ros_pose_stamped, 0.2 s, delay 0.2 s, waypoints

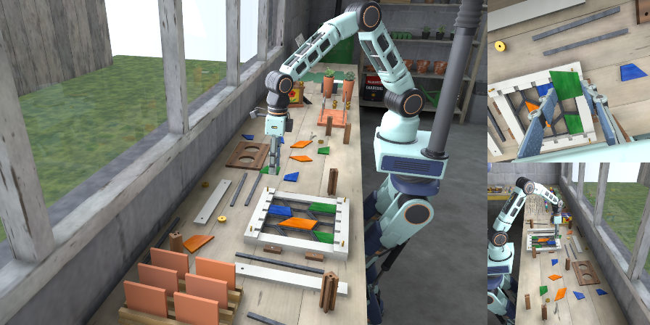R 447 312 146, 1 0 -100, 1 -100 0, 51. Base. Camera 257 1455 708, 23 -87 -43, -97 -26 1
pose: {position: {x: 0.4466, y: 0.3117, z: 0.1456}, orientation: {x: -1.000, y: -0.007, z: -0.004, w: 0.000}}
gripper: {position: 0.0506}
base: {forward: 0.0000, left: 0.0000, turn_left: 0.000}

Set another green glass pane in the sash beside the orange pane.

pose: {position: {x: 0.3558, y: 0.3807, z: 0.1456}, orientation: {x: -1.000, y: -0.017, z: -0.003, w: 0.001}}
gripper: {position: 0.0458}
base: {forward: -0.0003, left: 0.0002, turn_left: 0.000}
